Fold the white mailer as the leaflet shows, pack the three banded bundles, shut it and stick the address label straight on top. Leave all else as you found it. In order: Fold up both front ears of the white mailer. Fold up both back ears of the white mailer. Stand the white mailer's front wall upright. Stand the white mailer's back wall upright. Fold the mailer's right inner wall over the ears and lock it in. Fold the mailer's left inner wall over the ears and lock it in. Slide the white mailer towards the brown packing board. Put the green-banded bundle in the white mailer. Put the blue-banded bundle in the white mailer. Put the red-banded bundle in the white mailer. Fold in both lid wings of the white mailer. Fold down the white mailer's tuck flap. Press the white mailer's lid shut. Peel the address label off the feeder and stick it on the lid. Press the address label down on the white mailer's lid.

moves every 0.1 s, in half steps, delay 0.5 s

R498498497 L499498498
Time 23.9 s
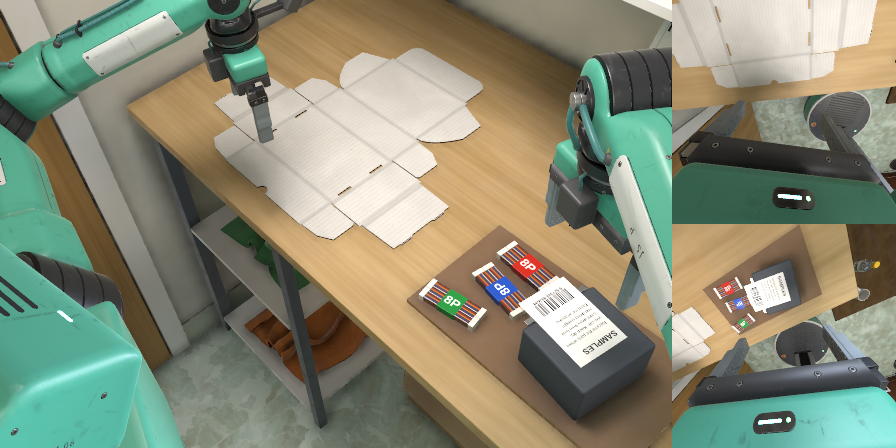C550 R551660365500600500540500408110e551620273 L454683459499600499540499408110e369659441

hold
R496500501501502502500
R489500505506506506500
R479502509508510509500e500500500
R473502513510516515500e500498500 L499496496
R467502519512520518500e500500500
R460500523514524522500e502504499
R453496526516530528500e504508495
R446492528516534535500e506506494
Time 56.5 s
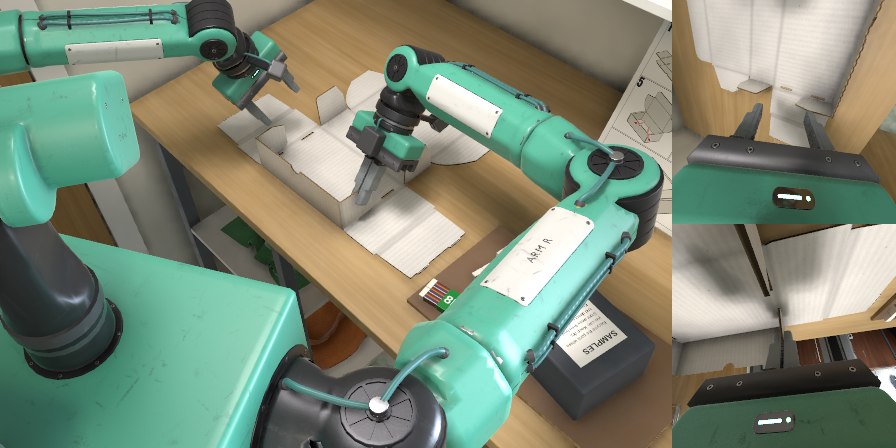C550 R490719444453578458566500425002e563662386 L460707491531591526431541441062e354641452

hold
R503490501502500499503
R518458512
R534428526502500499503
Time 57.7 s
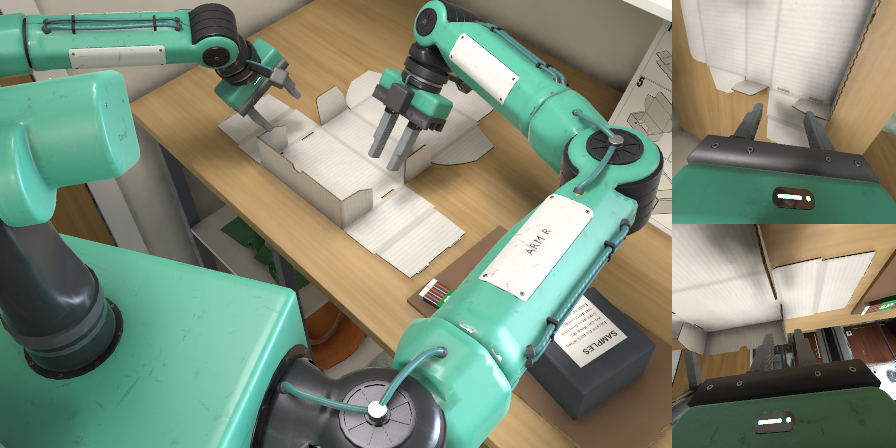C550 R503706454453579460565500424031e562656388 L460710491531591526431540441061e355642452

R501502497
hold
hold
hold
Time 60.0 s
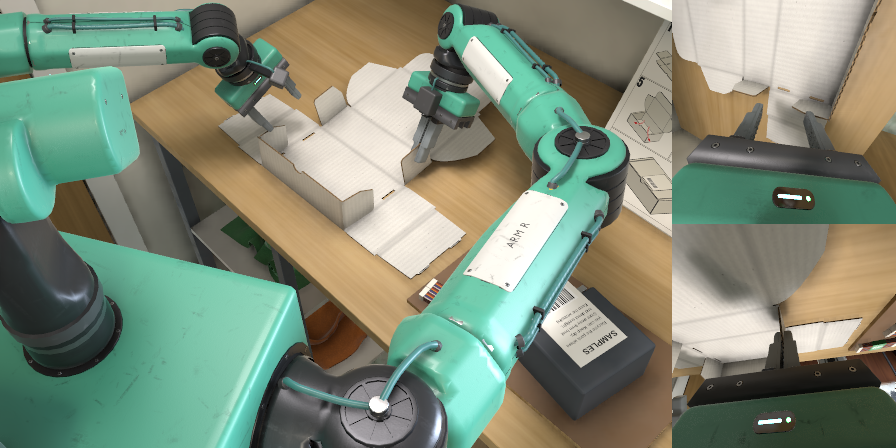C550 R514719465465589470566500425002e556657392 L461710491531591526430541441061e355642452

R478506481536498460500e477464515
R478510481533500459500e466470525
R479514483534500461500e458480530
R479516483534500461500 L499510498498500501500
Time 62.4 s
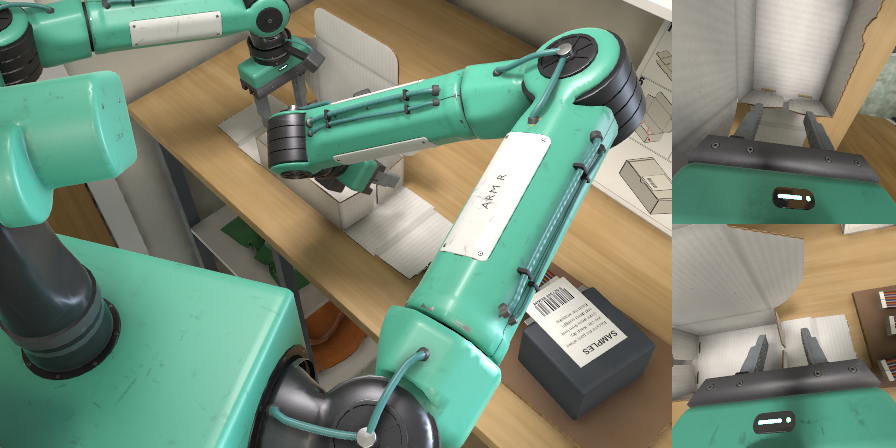C550 R501707447547577543567501425056e554627390 L461713491501600501424501435061e376643455

R530542466479500523500
R510514486
R499500498498500501500
hold
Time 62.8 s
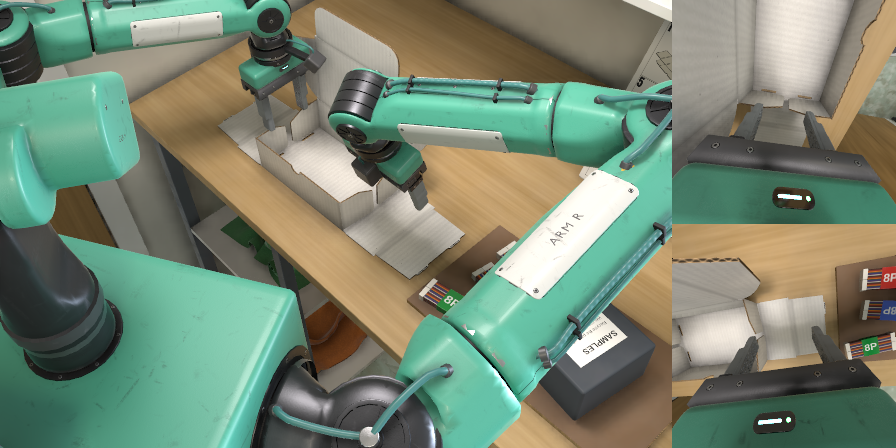C550 R508707436516597521567505426080e573631373 L462713491501600501424501435061e376643455

hold
hold
hold
R498538497
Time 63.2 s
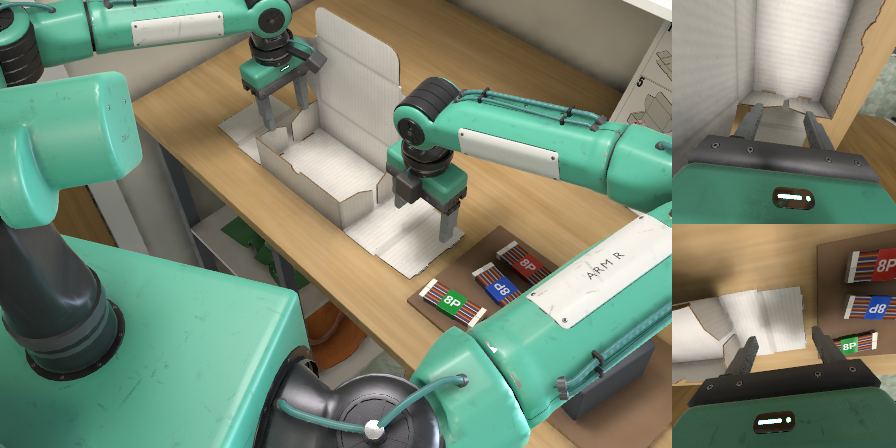C550 R514715428497600505566506425080e581640363 L462713491501600501424501435061e376643455

R497572495500502500500
R496566498
R496540501e497514509
R495520503
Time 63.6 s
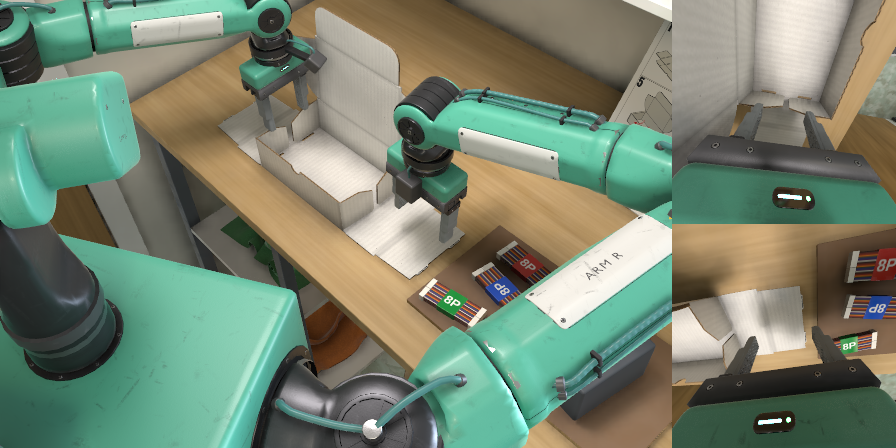C550 R514715428496600504566505425080e581640363 L462713491501600501424501435061e376643455

R494510506
R491504508
R489504512
R490502511
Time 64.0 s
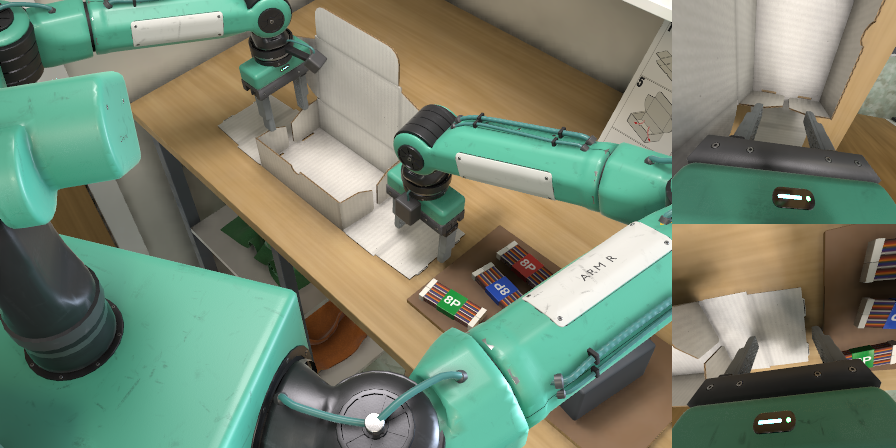C550 R514727428496600504566505425080e581646364 L462713491501600501424501435061e376643455

R493498507
R494492506
R494484506
R493474507
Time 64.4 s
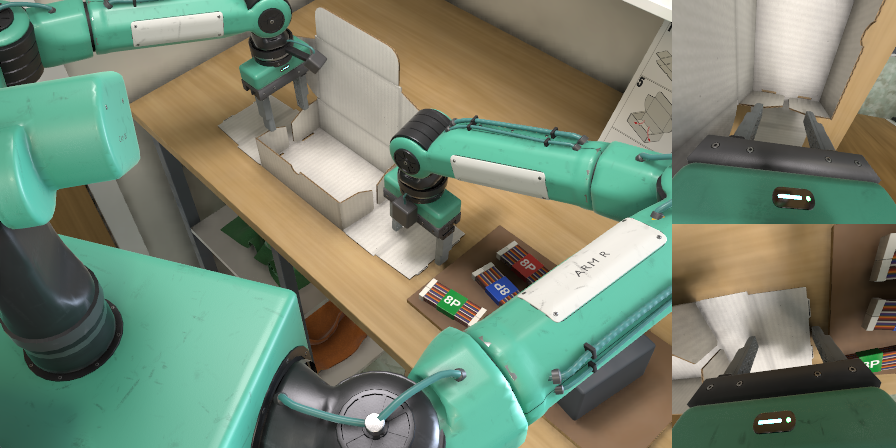C550 R513729429497600503566504425080e580646367 L462713491501600501424501435061e376643455

R491468508
R488466510 L496514498
R487466513
R484466515
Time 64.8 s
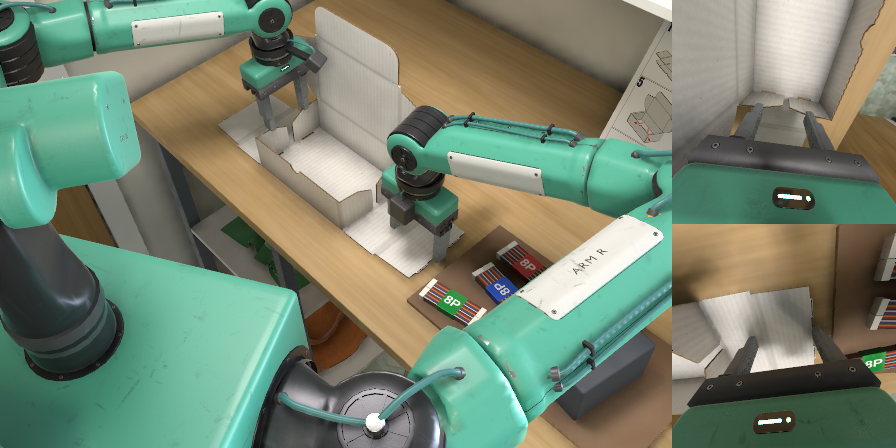C550 R512728430497600503566504425081e579646368 L462713491501600501424501435061e376643455

R481462519
R478452524e483474518
R473442527504500502489
R470438531506500506500
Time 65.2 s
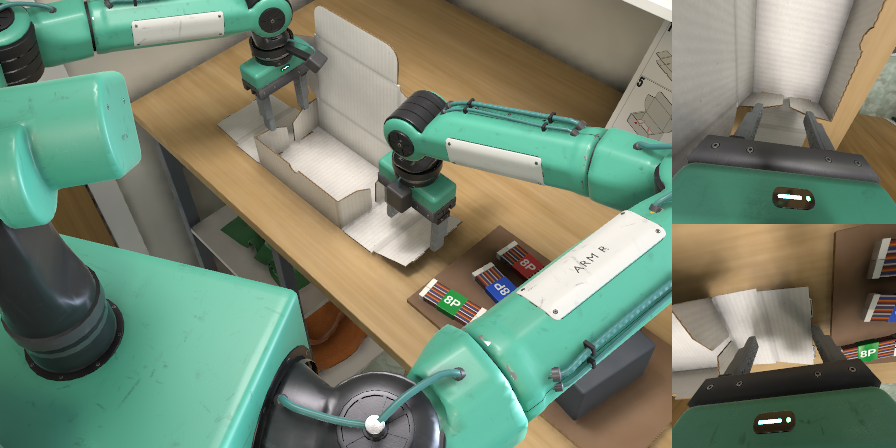C550 R511722431497600503566504425080e579644368 L462713491501600501424501435061e376642455

R468440535510498508481
R466448536515500512500
R474458529521500515480
R511472498532504501500
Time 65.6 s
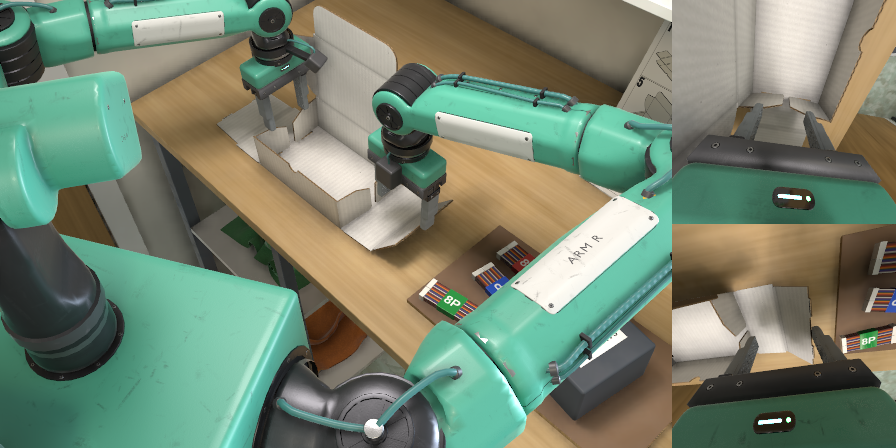C550 R508713435497600503566505425080e576639371 L462713491501600501424501435061e376643455

R550482463540510484496e542480429
R571496444540512474500e546482417 L498514497
R576508441536512472496
R577516438535514473500
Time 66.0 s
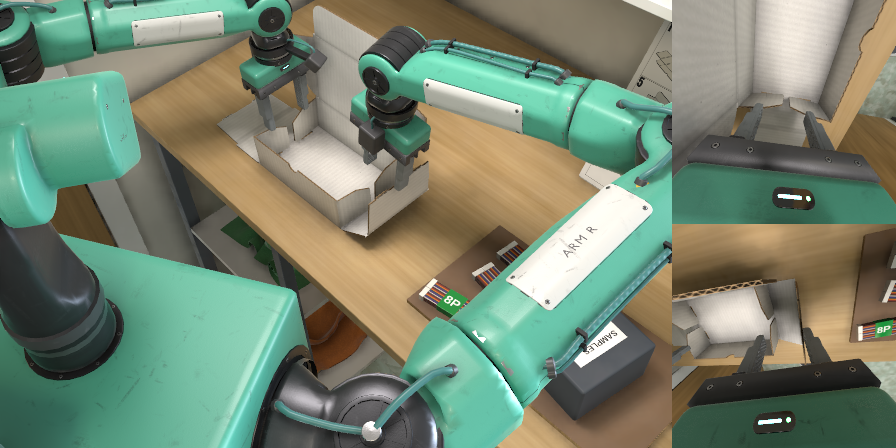C550 R501701442490599512565516426045e574635373 L462713491501600500424501435061e376643455

R575522439533514474500
R562536452527512475500
R546552468520510480500e514538477
R523574487515508486500e500544512
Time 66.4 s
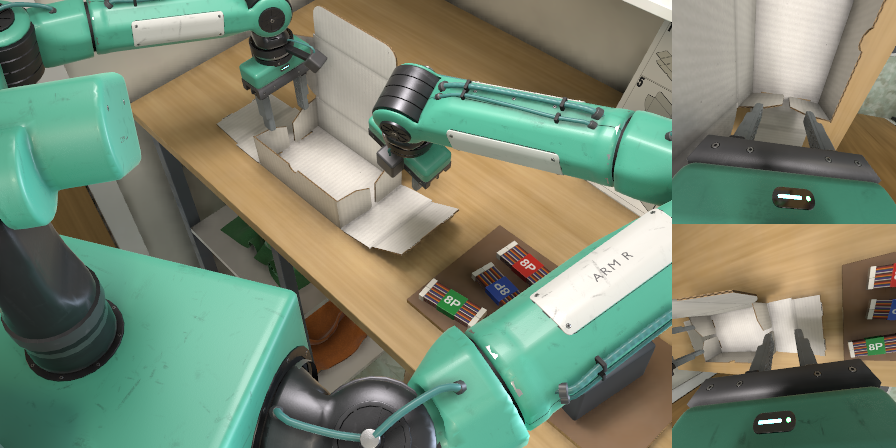C550 R512699434504592540563529428027e582632359 L462713491501600500424501435061e376643455

R503584505510506489500e490550543
R480552528e480532561
R462506544501500497511e471504569 Le508506502
R455472548e469486566
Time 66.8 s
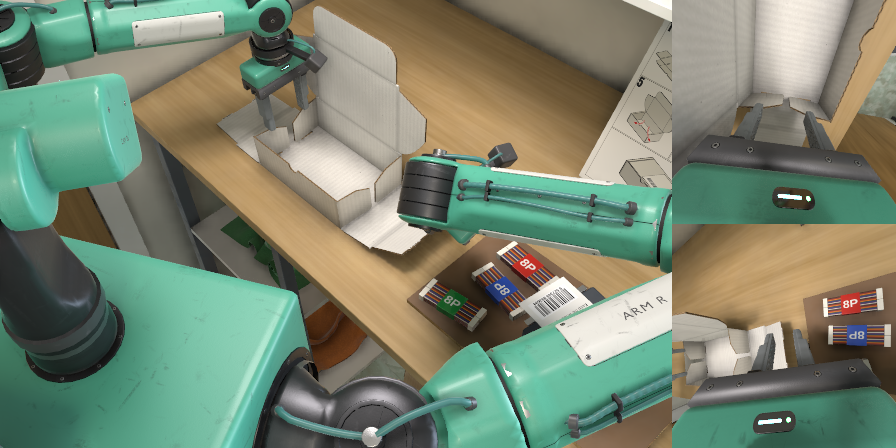C550 R527705423524578558562534429027e590639344 L462713491501600500424501435061e376643455

R455458548500500500515e471478557
R458458546e469478551
R458462546e469474551
R458470549e464482552
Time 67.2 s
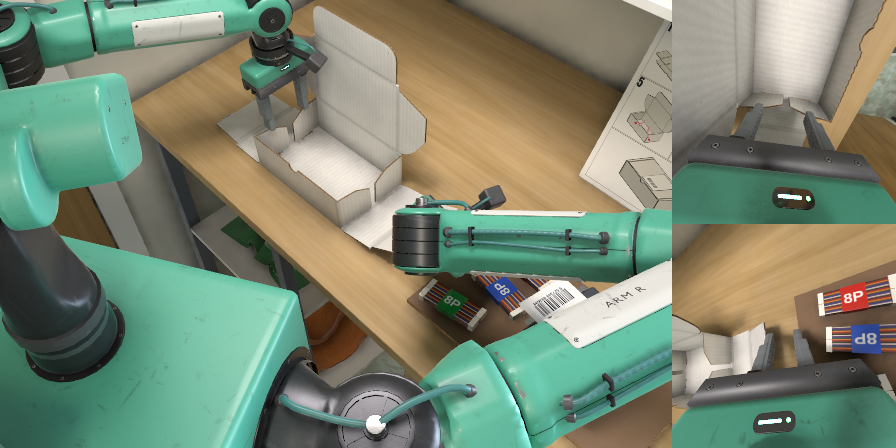C550 R527719426531572562562534429027e588648350 L462713491501600501424501435061e376643455

R455478548e463492553
R455490548e458498553
R455498548e457496552
R459506543
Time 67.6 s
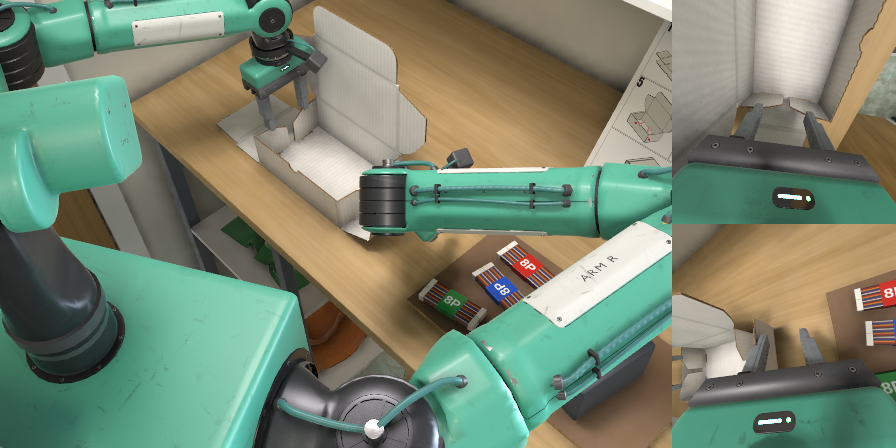C550 R518710436531572562562534429045e581644363 L462713491501600501424501435061e377643455

R463512538
R470520531
R476526525
R485530514498498497500
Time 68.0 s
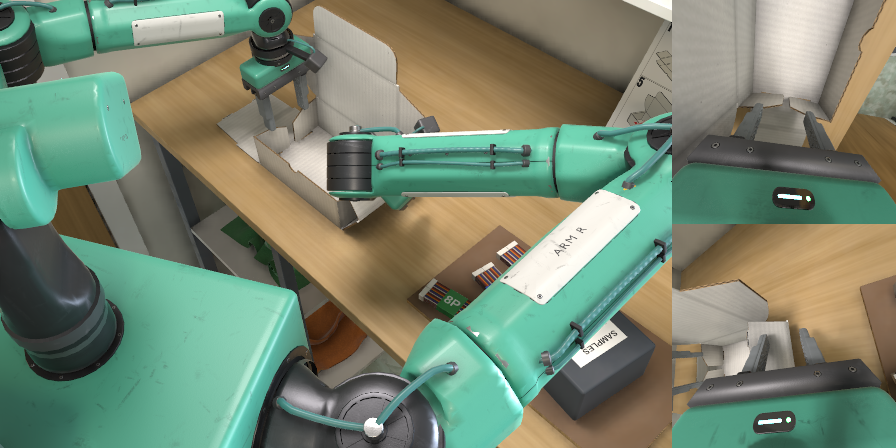C550 R508707447532572562562534429045e573641375 L462713491501600501424501435061e377642455

R493532507494498494500
R498528501486500490500e475502521
R502526499480500484496e467492526
R501524497477500479500
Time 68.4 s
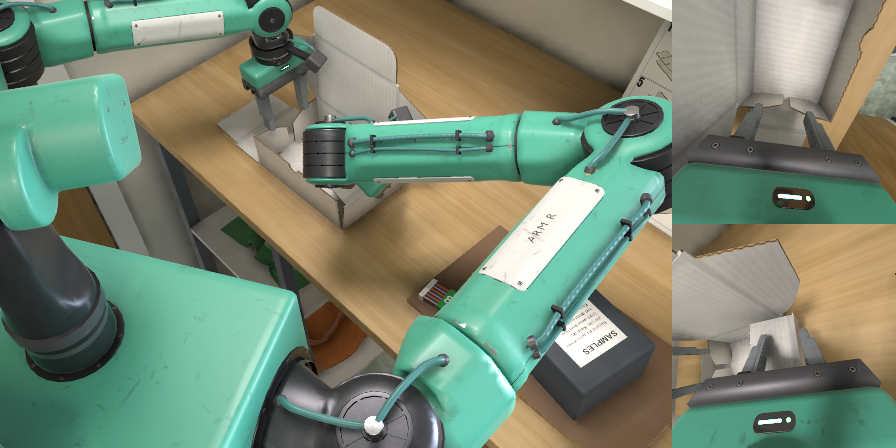C550 R501710455532572562562534429046e565643384 L462713491501600500424501435061e376642455

R504522495473500477491
R505518492470500476500
R508514490469500475491
R508512490472500475500
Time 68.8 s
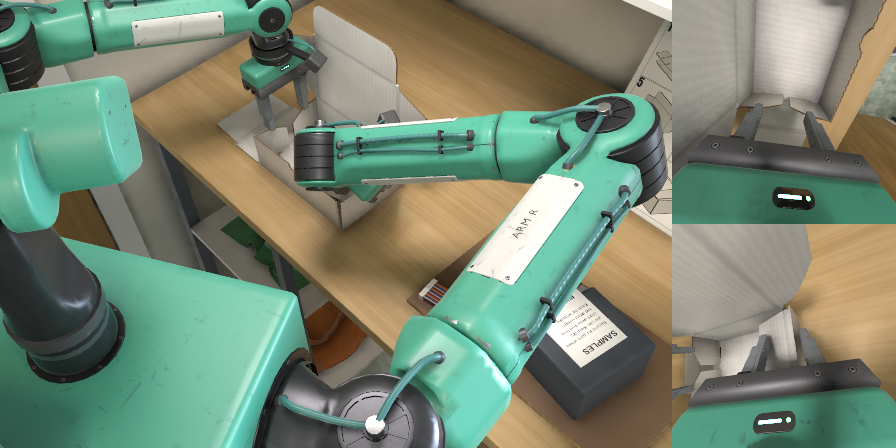C550 R499716457536574557564525427046e560645388 L462713491501600500424501435061e376643455

R508512490476500478474
R510514489484502487500e480502513
R511514488488502493500e490500507
hold
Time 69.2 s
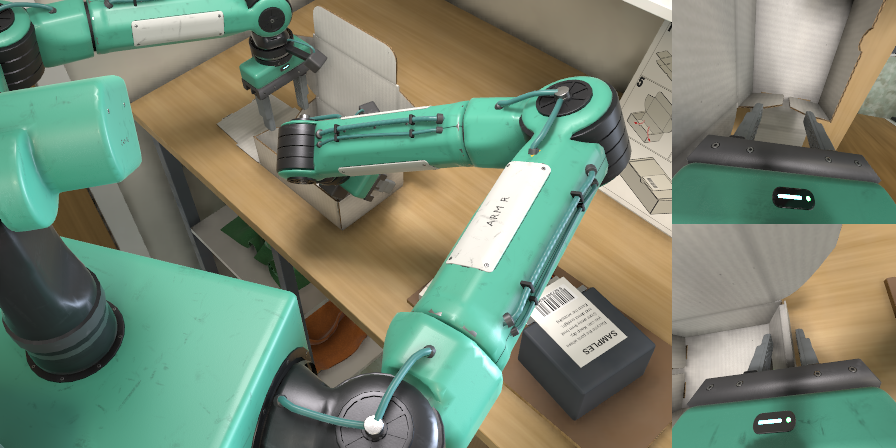C550 R500721456549577542566498425026e552644395 L462713491501600500424501435061e376643455

R508516495490502495500
R506516498498502501500
R505514497504502507500
R507514496507502510500
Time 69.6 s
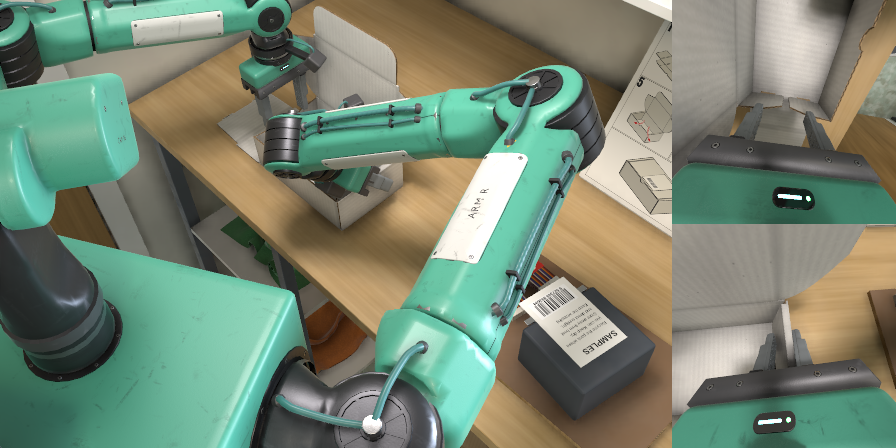C550 R500720455556575535566485426022e546643398 L462713491501600500424501435061e377642455

R507514496509502511500
R508514495507502510500
R508514495504498507500
R507514496502498506500
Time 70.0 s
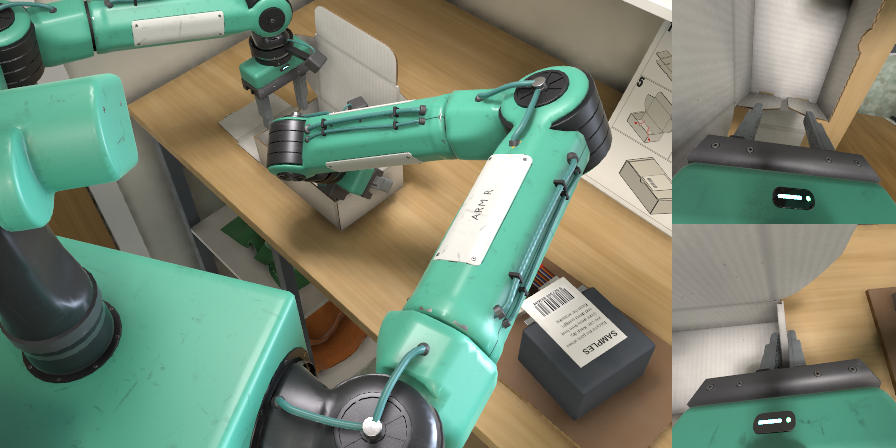C550 R501720454555575537566488426011e547642398 L462713491500600500424500435061e377642455

hold
R507514496501496504500
hold
R507514496501496504507
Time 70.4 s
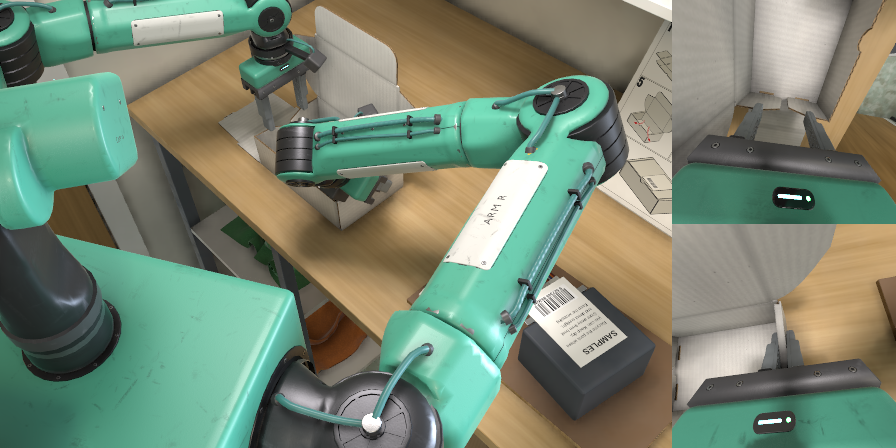C550 R501721454550576542565500424009e552644395 L462713491501600500424501435061e377642455

R508524495499496503500
R508532495
R508540495498496501507e503516501
R507544496 L500510500500500500503
R505536497 L489486502500492500503
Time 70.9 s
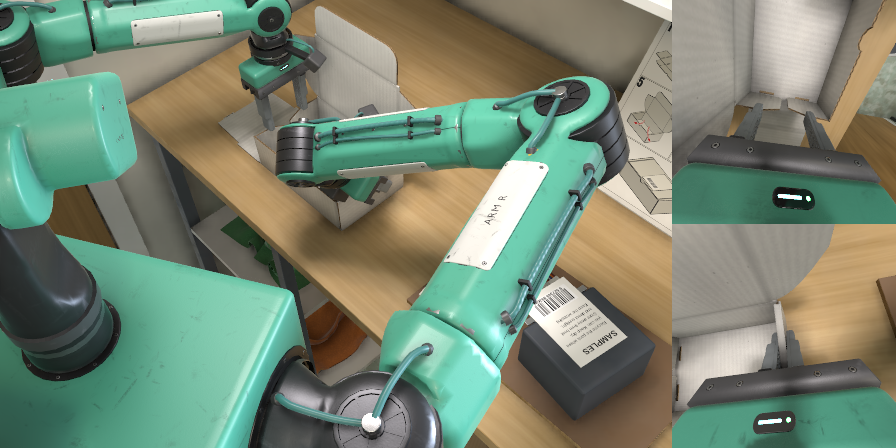C550 R501721454550576542565500424008e552644395 L461713491501600500424500435061e377642455

R508538497 L481460508498480501503
R508540497 L476460518498464501500
R509540499 L471482526498452501506
R509540499 L469498530497446499500
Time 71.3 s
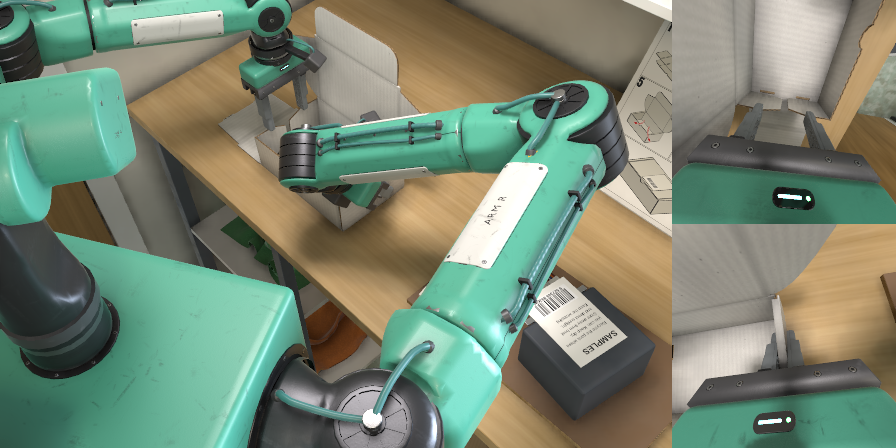C550 R501724454549576542565500424010e552645395 L462713491501600500424501435062e377642455

R509536499503498491500 L470498531497444499504e486500497
R510522501502498489500e487506509 L469498530497446499500e489496498
R510508501501498487500 L472496530497444499504e489496498
R510504501 L474498526497444499500
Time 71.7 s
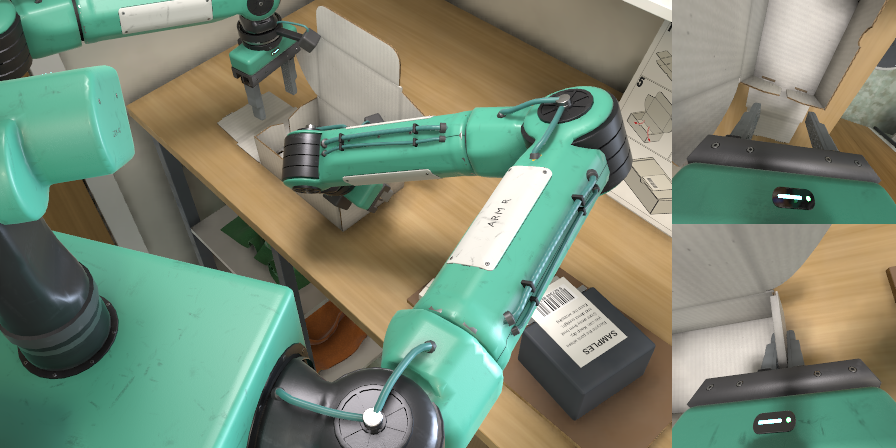C550 R501726454546579541565501424010e553647394 L457707493500600499439500421072e374639455

L478504524498446501500
L481508522498446501500
L487514520498446501500
R509508499503500493500 L493520522498446501500e513508501
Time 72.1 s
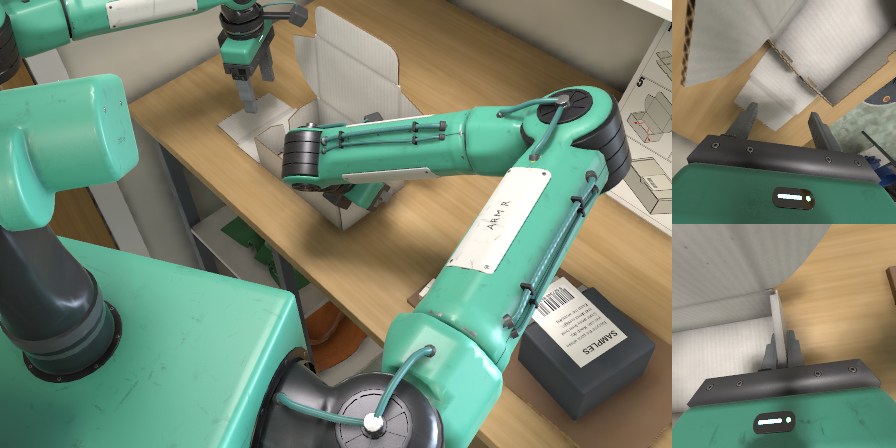C550 R501726454546579539566499425009e553647394 L450707500502600498477498403080e370639454

L497524521498446501500e518510502
L499524520498446501500e518514502
L499524517497450499500e519516504
L501514509497470499500
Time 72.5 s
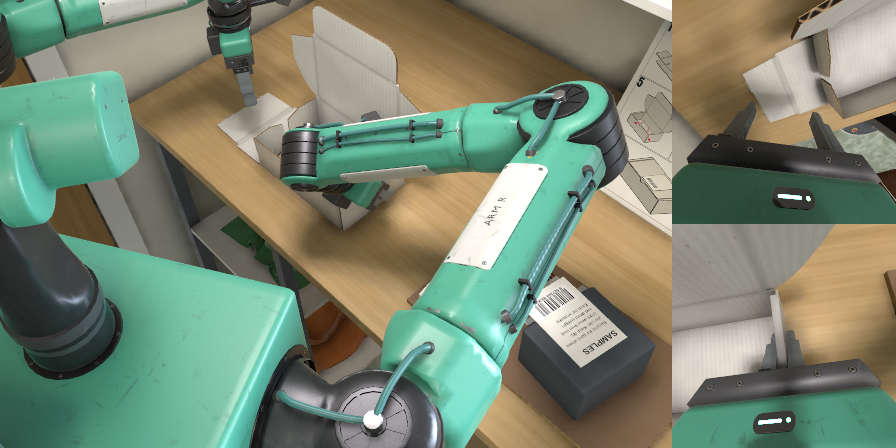C550 R501725454548579540566498425009e552646395 L445708506502600497519497402080e368639454

L500504500498490501500
hold
hold
L500536493
